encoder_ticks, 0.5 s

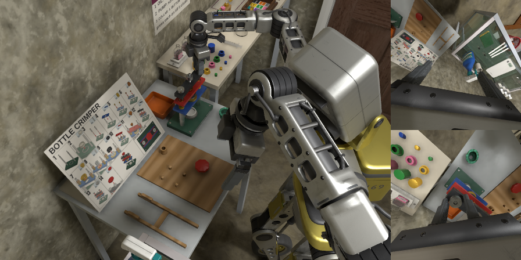R joints 59 92 -60 90 91 -89 -22, 350 -545 1007, 0 0 -100, -36 93 0, 35. L joints -19 147 73 101 136 -97 64, 316 119 1349, 29 -1 -96, 0 100 -1, 110. Torso joints 464. Base. Camera 386 533 1953, -1 -63 -78, -100 3 0
2718,3091,1365,3075,3085,1039,1797,35,1836,3717,2881,3199,3599,947,2780,110,464,0,0,2048

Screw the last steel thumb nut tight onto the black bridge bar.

2696,3091,1385,3074,3086,1040,1087,35,1836,3717,2881,3199,3599,947,2780,110,464,0,0,2048
